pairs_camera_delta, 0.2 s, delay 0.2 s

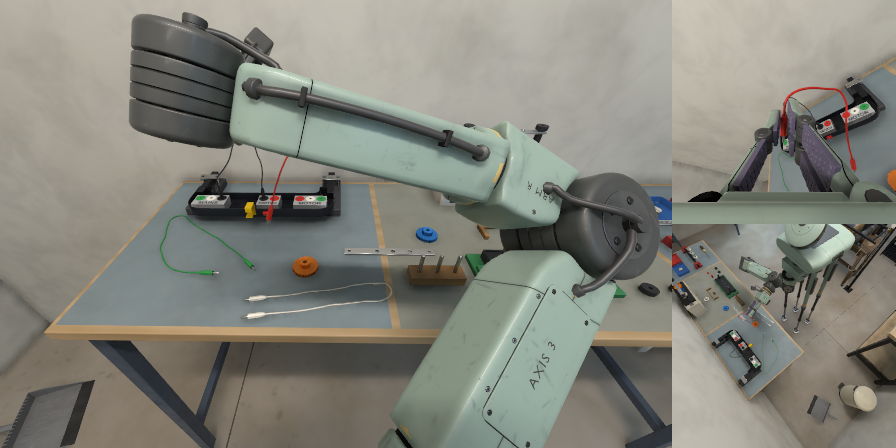R -152 -176 421, -19 -33 92, 77 54 35, 9. Base. Head 0 38. Camera 442, 0 -79 -61

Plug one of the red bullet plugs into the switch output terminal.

position x=-8 y=+5 z=-5 rotation rx=-0.2 ry=+0.0 rz=-0.1 grip=-8 | base forward=+0 left=+0 turn_left=+0.0
